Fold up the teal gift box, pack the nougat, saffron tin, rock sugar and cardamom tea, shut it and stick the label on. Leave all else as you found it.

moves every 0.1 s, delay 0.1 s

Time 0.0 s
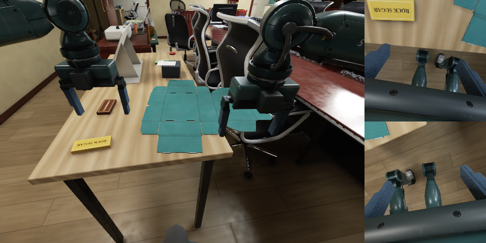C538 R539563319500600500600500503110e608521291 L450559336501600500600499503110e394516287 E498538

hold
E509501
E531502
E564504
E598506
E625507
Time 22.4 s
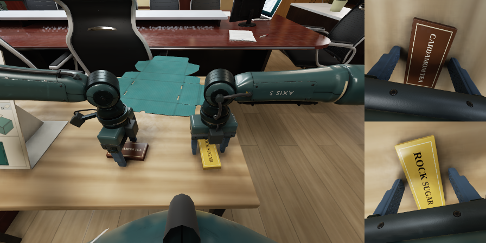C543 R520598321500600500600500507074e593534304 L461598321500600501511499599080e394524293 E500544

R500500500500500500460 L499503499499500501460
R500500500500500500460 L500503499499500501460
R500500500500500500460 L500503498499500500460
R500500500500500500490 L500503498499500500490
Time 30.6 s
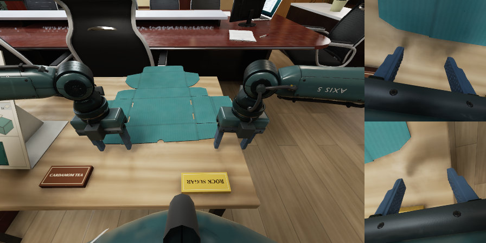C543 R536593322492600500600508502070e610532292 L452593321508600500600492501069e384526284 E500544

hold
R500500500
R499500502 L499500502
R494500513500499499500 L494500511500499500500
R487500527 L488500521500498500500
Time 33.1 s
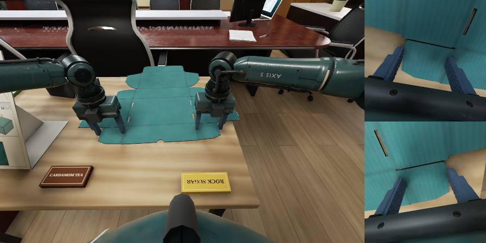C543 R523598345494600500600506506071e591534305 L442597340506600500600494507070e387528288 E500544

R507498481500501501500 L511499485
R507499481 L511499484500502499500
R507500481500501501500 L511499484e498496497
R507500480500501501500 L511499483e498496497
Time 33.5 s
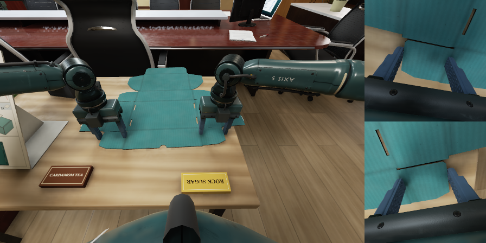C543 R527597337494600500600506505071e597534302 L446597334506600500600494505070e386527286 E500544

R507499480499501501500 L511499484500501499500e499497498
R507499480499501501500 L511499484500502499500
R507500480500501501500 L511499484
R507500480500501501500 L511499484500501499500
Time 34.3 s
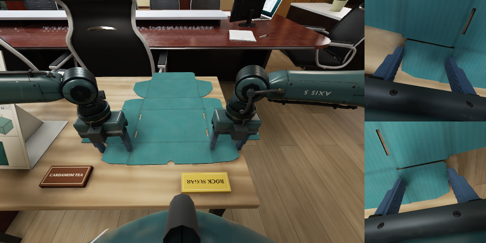C543 R534597322493600500600507502071e607532295 L452597321506600500600494502070e385526285 E500544

R495486499500500500500 L506485499
R493483500 L508482500
R489480500500500502500 L511481501
R486479500500500503500 L514480501500500497500
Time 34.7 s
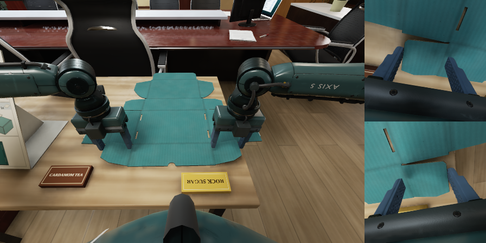C543 R533590322494600500600506501071e606529296 L454590321506600500600494502070e386523286 E500544

R482480500500500506500 L518479501500500493500e502492500
R479480500500499510500 L522480501500501490500e502494500
R475483500500499513500 L525483501501501488500e501498500
R473486500500500513488 L528486501501500486489e500501500
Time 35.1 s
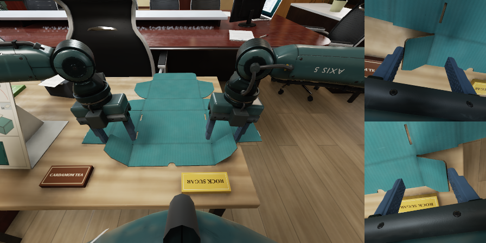C543 R526581322486599500599514501071e605527296 L461581321513599500599487502070e387520286 E500544

R472492500500500513500 L528492501500500486500
R473498500499500514483 L527498501500500486479
R475505500499500514500 L526505501500500486500
R476510500499500513488 L524512501500501486470
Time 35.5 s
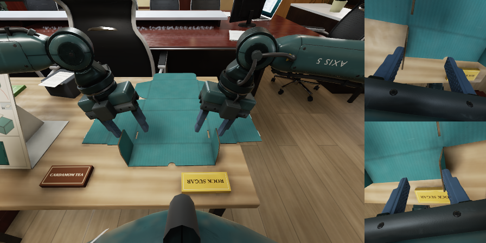C543 R515577322469595500595531501048e604530298 L471576322531595501595469502068e388522287 E500544

R481518500499500510500 L519522501500501489500
R485523500500500508496 L515526501500500491483
R490523499500500506500e499512501 L511524500500500494500
R493523499500500504500 L507522499500500496500e501510503
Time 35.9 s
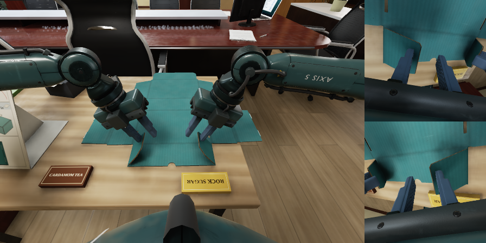C543 R508584322456590499590544501035e603536298 L479584322544590500590456502035e388528289 E500544

R494520500500500503500 L506519500500500497500e501507503
R495516500 L506515500e501504503
R496511500 L504511500501500499500
R497508500 L502508500
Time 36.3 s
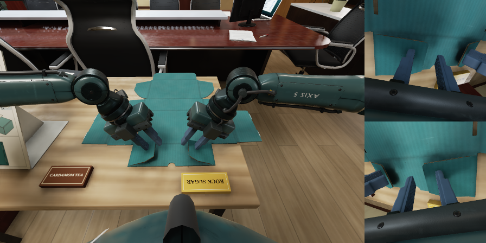C543 R505592322453588499588547501035e603539299 L481592322546589500589454501035e389531290 E500544

hold
R499503500 L501503500
hold
hold
R508484500500500497505 L492485500499500503505
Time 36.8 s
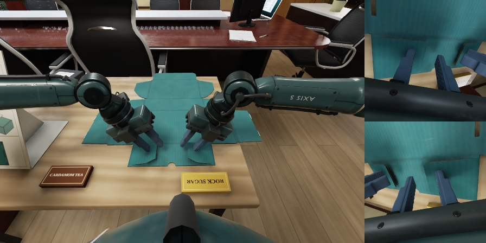C543 R505593322454589499589546501035e602540299 L481593322546589501589453501035e389531290 E500544

R517466502500500493515 L483467502499500507515
R521460510500500489500 L479460509500500511500
R521467520500500487522 L479467519500500513523
R522482535500499488500 L477481534499500512500
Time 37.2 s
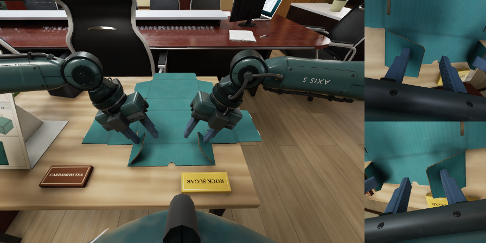C543 R512581324464593500593536501054e602530299 L475580324536593501593464501054e389523289 E500544

R524494547500499490500 L474494547499500510500e515492512
R524505554500500492500 L474506553500500508500e518496515
R523511556501500492500 L474511555500500508500
R523514556501500492500 L474513555500500508500
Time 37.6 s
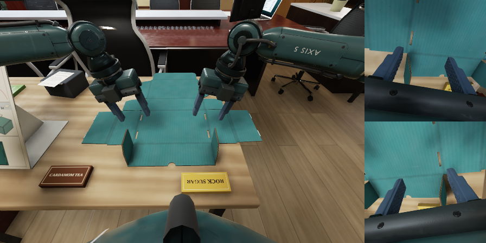C543 R522578344477597499597523501070e595529303 L464579343523597500597477502070e397522295 E500544

R522514555500500493500 L475514554501500508500
R523515555501500492500 L475516554501500508500
R522519552501500492500 L477518551501500508500
R517525540501500494500 L482524540501500506500e530513518
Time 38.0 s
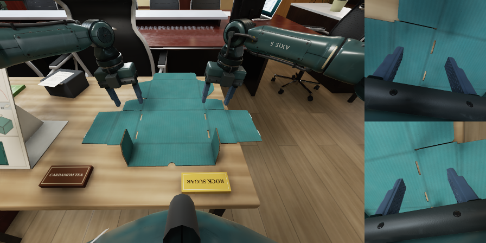C543 R531584366488599499599512502070e582532309 L454584366512599499599488502070e409526304 E500544

R510528525501500496500 L489528525501500505500
R504519512 L495520511
L498508504
R501501501
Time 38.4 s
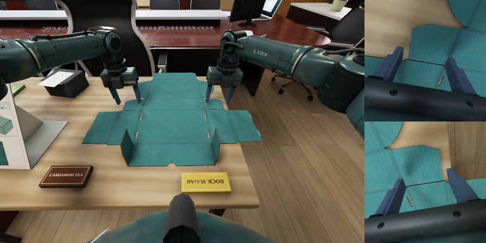C543 R535593376492600499600508502070e576536310 L450593375507600500600493502070e415530307 E500544

L500500500
R500502500 L500502500
R499507500 L501507500
R499512500 L502512500
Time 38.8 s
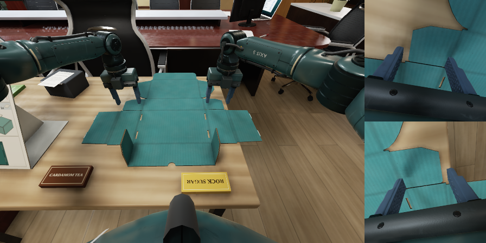C543 R535594376493600500600507502070e576537311 L450594375507600500600493502070e415531307 E500544

R499512500 L502513500
R499508500 L501509501
R497504500 L503504501
R495503500 L506503500
